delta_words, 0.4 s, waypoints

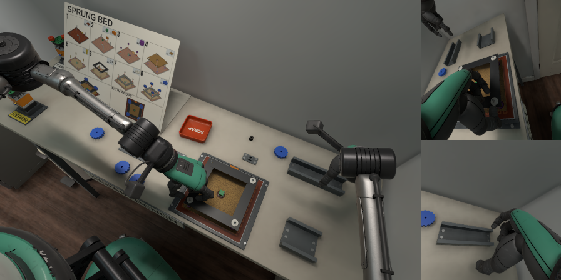R 333 499 245, 0 100 0, 78 0 62, 48, tips 15 3 124, 15 88 123, 6 44 74, -10 40 66, -22 39 60. L -29 557 193, -3 99 -15, -99 -2 11, 15, tips 17 -26 107, 17 -69 107, 7 -43 73, -10 -39 64, -21 -38 57. Base. Camera 603, 3 83 56, 100 -4 0

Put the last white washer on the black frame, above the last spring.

R left 90 down 11 away 18 ccw 2 close 26t501519482i501481485m500500500r500500500l500500499 L left 59 up 16 away 54 tipaway 2 cw 1 close 1t500500500i500501500m500500501r500499502l500499502 B500500500
